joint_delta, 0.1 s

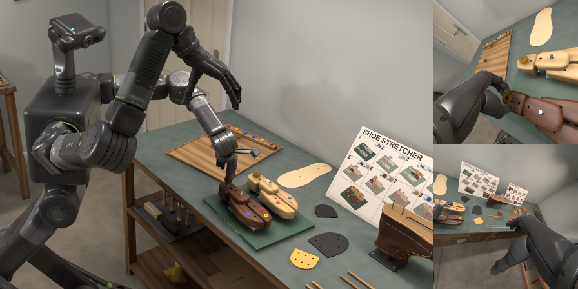R joints 129 48 -64 82 -94 115 -147, 423 -307 578, 0 0 -100, 100 0 0, 96, tips 15 -12 123, 21 106 124, 4 106 125, -13 107 122, -28 104 102. L joints 96 5 -109 72 78 -103 141, 526 77 117, -2 1 -100, -24 -97 0, 21, tips 15 -28 124, 24 -63 125, 6 -65 125, -10 -42 56, -22 -41 51. Torso joints 303. Base. Camera 364 -1353 1022, 7 88 -47, 100 -5 6

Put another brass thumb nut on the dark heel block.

L497501499500498502501485t502479494i498509497m500511496r500500500l501501501 B500500500
